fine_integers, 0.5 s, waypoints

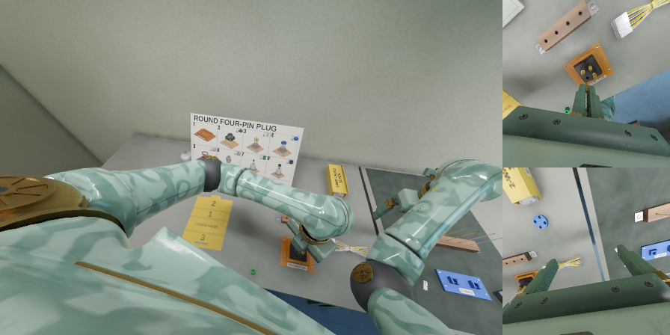R 500 -257 136, 0 0 -100, 25 -97 -1, 110. L 302 -26 105, -1 1 -100, -47 -88 0, 5. Base. Head 28 50. Camera 116 36 621, 56 30 -77, 47 -88 0
49955,-25658,13609,-31118,-3913,48,11000,30166,-2585,10545,-30452,7570,110,462,0,0,0,4943,8792

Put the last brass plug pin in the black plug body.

49988,-25604,13639,-31127,-3890,26,11000,29937,-2733,8211,-30498,7604,72,0,-12,15,1,4941,8793
